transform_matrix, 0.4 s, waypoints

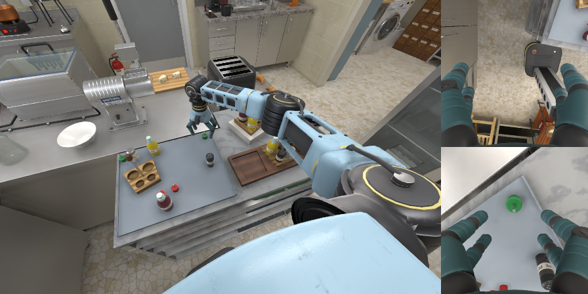R 599 -220 73, -1 0 -100, -68 -73 0, 66, tips 18 -41 131, 19 41 131, -19 41 131, -19 -41 131. L 358 361 356, 0 0 -100, 0 -100 0, 112, tips 19 66 131, 19 -66 131, -19 -66 131, -19 66 131. Base. Head -30 52. Camera 120 -35 612, 53 -31 -79, -50 -87 0
right matrix: 0.734 -0.679 -0.008 0.599 -0.679 -0.734 0.002 -0.220 -0.007 0.004 -1.000 0.073; gripper: 0.066; thumb: 0.018 -0.041 0.131; index: 0.019 0.041 0.131; middle: -0.019 0.041 0.131; ring: -0.019 -0.041 0.131
left matrix: 1.000 0.000 -0.002 0.358 0.000 -1.000 -0.002 0.361 -0.002 0.002 -1.000 0.356; gripper: 0.112; thumb: 0.019 0.066 0.131; index: 0.019 -0.066 0.131; middle: -0.019 -0.066 0.131; ring: -0.019 0.066 0.131
base: 0.000 0.000 0.000
head: -0.522 0.909

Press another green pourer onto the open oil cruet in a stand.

right matrix: 0.740 -0.673 0.000 0.600 -0.673 -0.740 0.002 -0.219 -0.001 -0.002 -1.000 0.069; gripper: 0.067; thumb: 0.018 -0.042 0.131; ring: -0.019 -0.042 0.131
left matrix: 1.000 0.000 -0.002 0.357 0.000 -1.000 0.000 0.360 -0.002 0.000 -1.000 0.356
head: -0.521 0.908
